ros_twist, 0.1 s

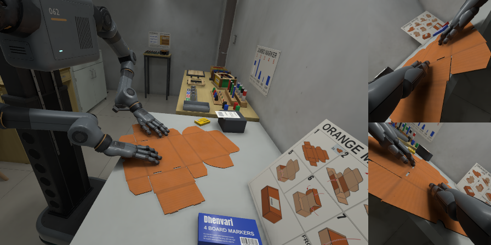R 383 -126 766, 18 7 -98, 91 36 20, 31, tips 58 103 74, 34 144 92, 6 157 96, -22 147 92. L 356 92 767, 19 -6 -98, -93 31 -20, 30, tips 58 -103 74, 33 -143 93, 6 -156 97, -22 -146 95. Base. Camera 651 -603 1249, -15 87 -47, 97 21 8

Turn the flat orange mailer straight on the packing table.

right_twist: {linear: {x: 0.003, y: 0.004, z: 0.044}, angular: {x: 0.00, y: 0.00, z: 0.00}}
right_gripper: {position: 0.015}
right_thumb: {thumb_x: 0.000, thumb_y: 0.000, thumb_z: 0.000}
right_index: {index_x: 0.000, index_y: 0.002, index_z: 0.010}
right_middle: {middle_x: 0.000, middle_y: -0.017, middle_z: 0.007}
right_ring: {ring_x: 0.000, ring_y: -0.008, ring_z: 0.012}
left_twist: {linear: {x: 0.010, y: -0.008, z: 0.052}, angular: {x: 0.03, y: 0.01, z: -0.06}}
left_gripper: {position: 0.027}
left_thumb: {thumb_x: 0.000, thumb_y: 0.000, thumb_z: 0.000}
left_index: {index_x: 0.000, index_y: 0.017, index_z: 0.015}
left_middle: {middle_x: 0.000, middle_y: 0.000, middle_z: 0.000}
left_ring: {ring_x: 0.000, ring_y: 0.000, ring_z: 0.000}
cmd_vel: {linear: {x: 0.000, y: 0.000}, angular: {z: 0.00}}
